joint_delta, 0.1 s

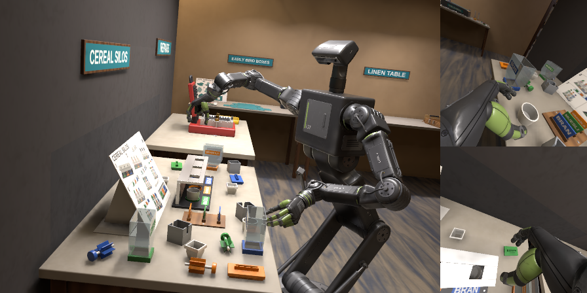R joints 128 69 -123 112 -113 86 -93, 471 -402 294, -2 0 -100, 70 -72 -1, 68, tips 15 5 125, 24 88 126, 6 88 125, -10 40 66, -22 39 60. L joints 18 52 -76 124 -39 -84 173, 407 207 61, 79 -37 -49, -43 -90 0, 68, tips 15 -5 124, 24 -88 125, 6 -88 125, -10 -40 66, -22 -39 59. Torso joints 425. Base. Camera 1151 1339 605, -41 -88 -22, -91 40 10

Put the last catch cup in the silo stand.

R506498492502499498505501t500500500i500501500r500500500l500500500 L500500500501501500499501t500500500i500500500m500500500r500499499l501500500 B500500500
